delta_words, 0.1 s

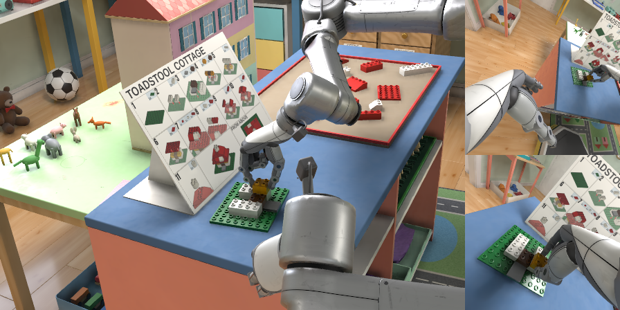R 18 670 1106, 0 100 0, -94 0 33, 14, tips 15 30 133, 16 71 134, 7 49 68, -12 46 60. L 69 540 682, 49 57 66, 84 -50 -19, 104, tips 9 10 133, 25 -112 135, 6 -113 135, -11 -113 131. Base. Camera 716, -3 48 88, 100 7 0

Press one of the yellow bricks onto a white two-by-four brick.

R down 3 tipaway 0 close 13t500499501i500500500m500499500r500500500 L left 1 tipaway 0 B500500500
